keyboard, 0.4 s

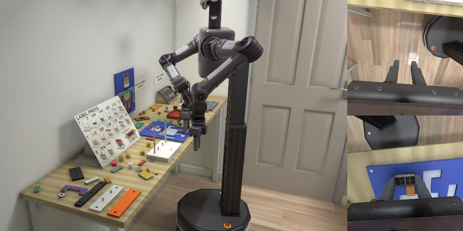R 85 729 1805, 0 100 0, -37 0 -93, 41. L 118 655 1372, 0 100 1, 37 -1 93, 25. Base. Camera 766, 0 34 94, 100 -1 0

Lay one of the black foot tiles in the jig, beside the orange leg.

R> f8 x10
